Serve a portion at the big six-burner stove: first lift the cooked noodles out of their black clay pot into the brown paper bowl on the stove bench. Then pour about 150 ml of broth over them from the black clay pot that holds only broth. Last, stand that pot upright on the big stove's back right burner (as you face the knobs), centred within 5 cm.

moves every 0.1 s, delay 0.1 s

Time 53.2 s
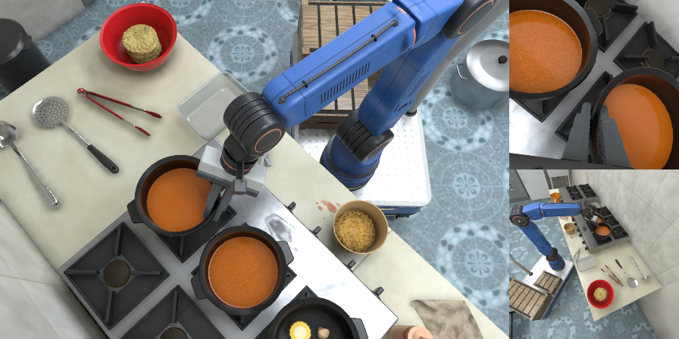C569 R480725309466587463407475527011

R502462504503500505500
R510461513503501504500
R520465521503501504500
R529477527501502504500
R534489529
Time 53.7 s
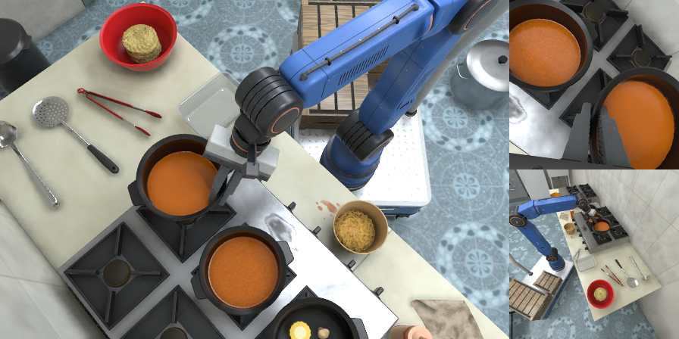C569 R486709314464587468408472528011

R539496527501500503500
R542498521502498503500
R544499514502494503500
R546500508501491502500
R547500504501490502500
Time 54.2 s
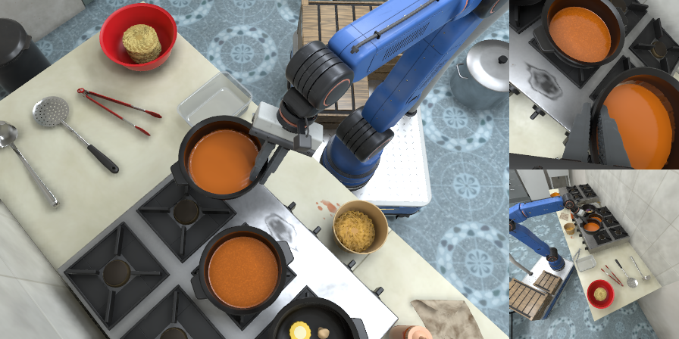C569 R508711325465587466407472523011

R548501502502489502500
R547501502502489503500
R547501503501489502500
R547500503500489502500
R547501502500489502500
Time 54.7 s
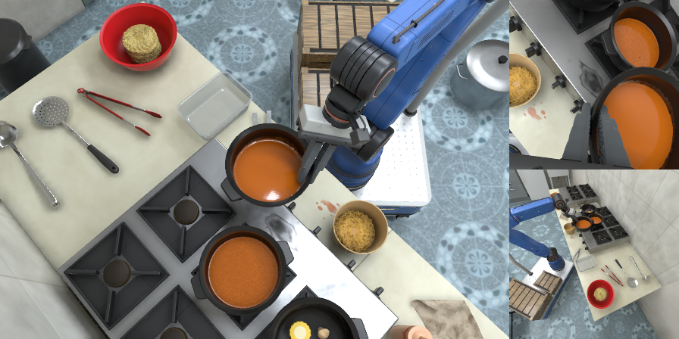C569 R534714326475588460404474504011

R548501502501489503500
R547501502501489503500
R547501502500489502500
R547501502499489502500
R546500502500489502500
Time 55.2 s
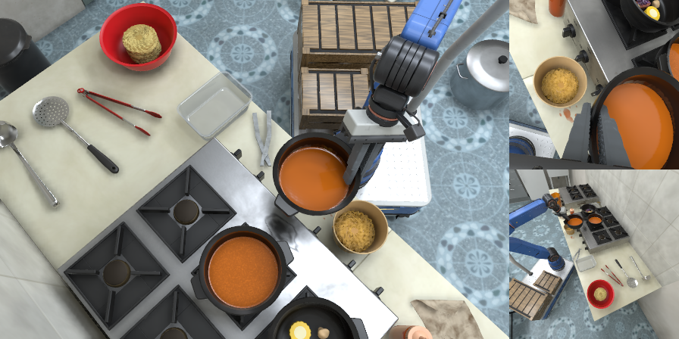C569 R560717326484589457404475484011

R545500502500489502500
R543501501499489502500
R542502501499490501500
R542505502500490500500
R543508502500489499500
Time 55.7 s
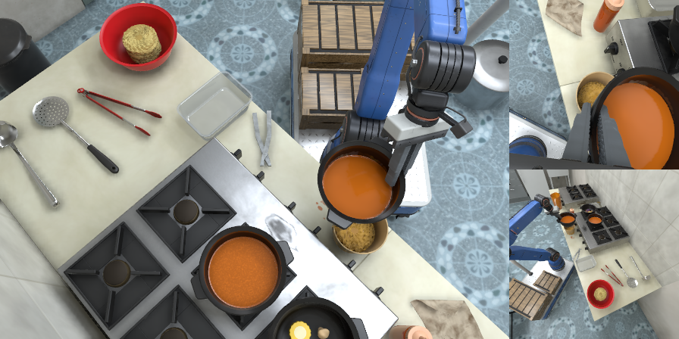C569 R584721327494589455409477466011

R544513502500488498500
R543518503501488496500
R538521503501489495500
R532522503501491495500
R524519503501493496500
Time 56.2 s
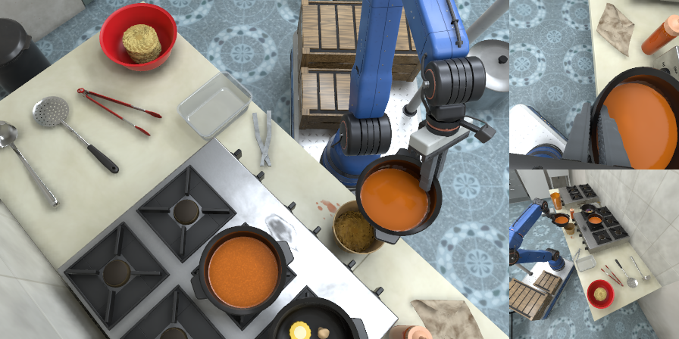C569 R607732328515590458416489447011

R517514503501495498500
R509506502
R503500502499499502500
R500496501
hold
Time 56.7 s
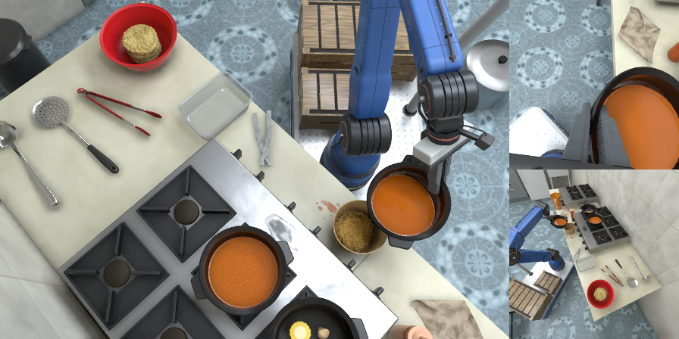C569 R614739329524590462420497441011

hold
R499495501497500503500
hold
R499495501497500502500
R499494500498500501500
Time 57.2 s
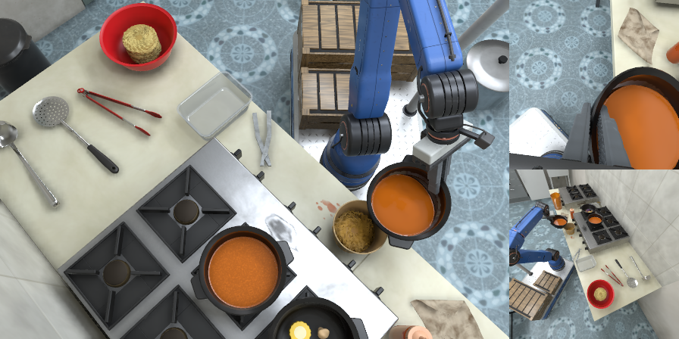C569 R614739329524589461419496441011

R498492501499500500500
R497491501501500498500
R498489501502501496500
R497487500502501495500
R497485500502500495500
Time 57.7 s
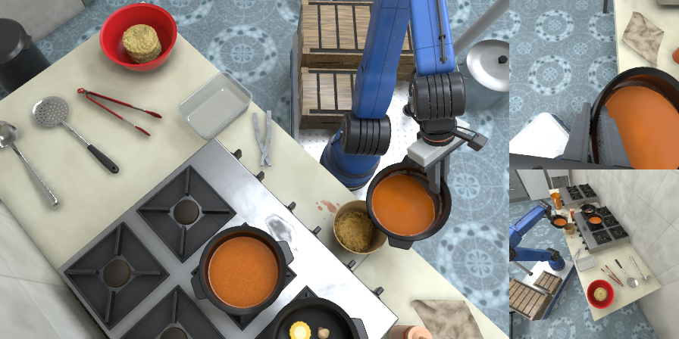C569 R614736329533588465419507441011

R496484500502500494500
R496484500502500494500
R495485499502500494500
R495486499502500494500
R495486499502500494500
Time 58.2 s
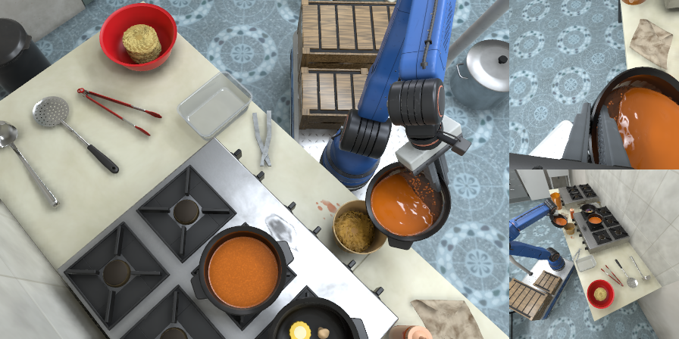C569 R612729328548583471422525442011

R494487499503500494500
R494488499502500494500
R495489499501500495500
R495491499501500497500
R496492499501500498500
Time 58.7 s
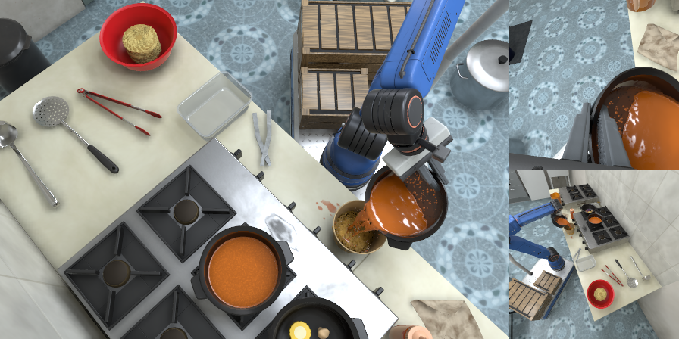C569 R610725327560577477427540444011

R497493499500500498500
R498495500500500499500
R498496501
R499496501
R500496501498500501500
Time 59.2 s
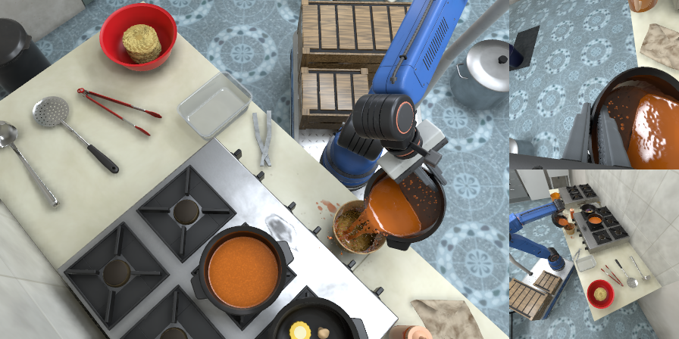C569 R609724326563575479429545446011

R500496501
R499496501499500501500
hold
R500496501
hold
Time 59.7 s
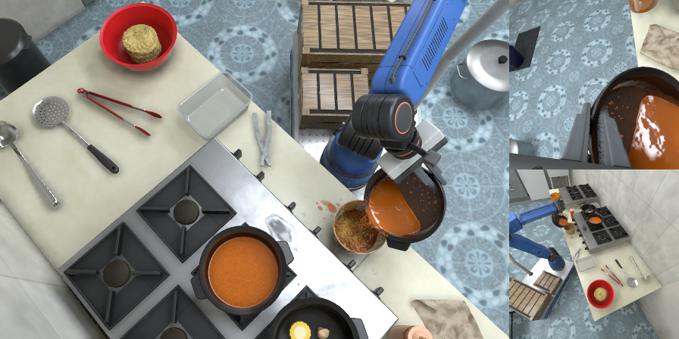C569 R609724326564574479429545445011

hold
hold
hold
hold
R502499502498500504500
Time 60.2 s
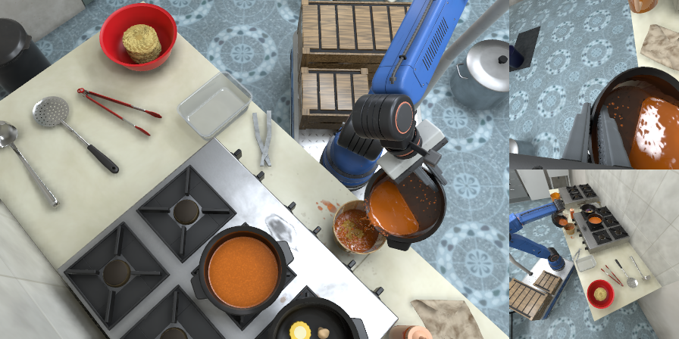C569 R609724326564574479429545445011

R504501503496500507500
R505504504494500510500
R506507504494500513500
R506509504494500514500
R505509504493500514500
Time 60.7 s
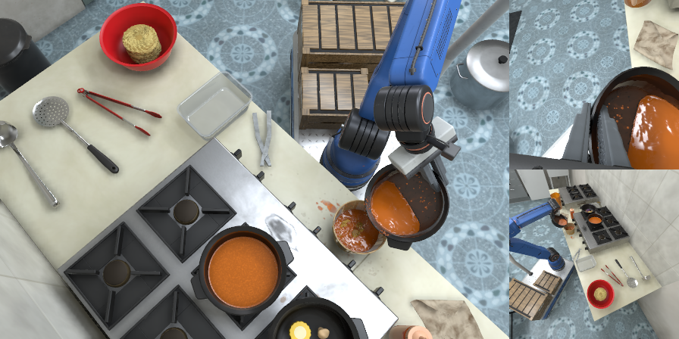C569 R612728327551582474423530443011

R504510503492500514500
R503510503493500513500
R503508503494500512500
R501507502494500512500
R500504501494500510500
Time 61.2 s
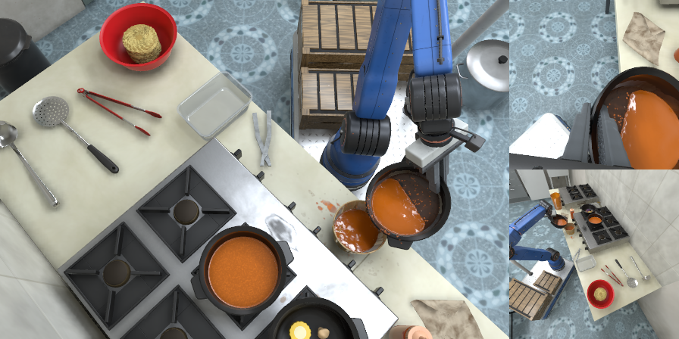C569 R614736329532588465419506441011

R501502501495500507500
R500500501496500506500
R499498501
R499497501498499503500
hold
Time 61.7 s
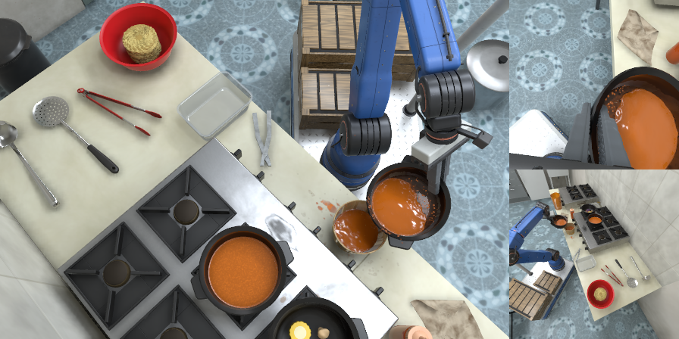C569 R614739328525589461419497441011

hold
hold
R499495501498500503500
hold
hold
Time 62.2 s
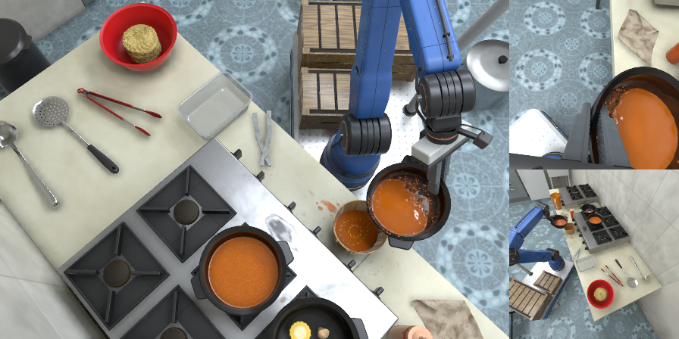C569 R614739328524589461419496441011

hold
hold
hold
R498497500
hold
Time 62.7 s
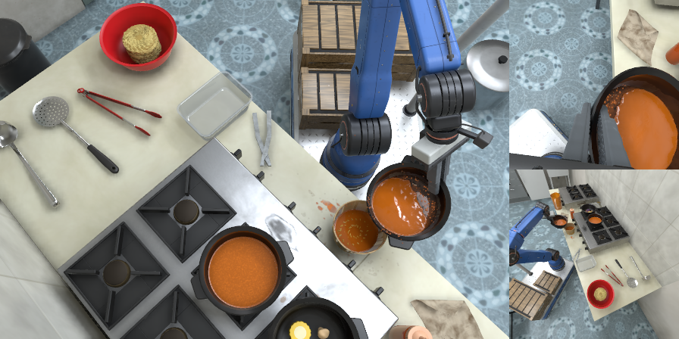C569 R614739328524589461419496441011

hold
hold
hold
hold
hold
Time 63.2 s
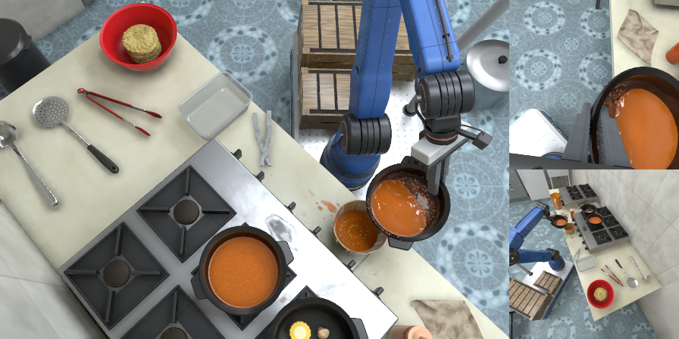C569 R614739328524589461419496441011

hold
hold
hold
hold
hold
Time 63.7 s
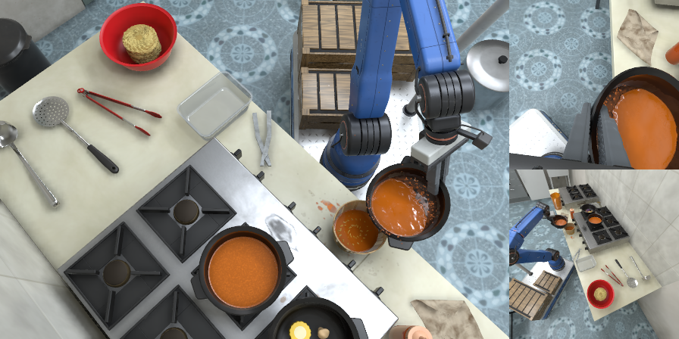C569 R614739328524589461419496441011

hold
hold
hold
hold
hold
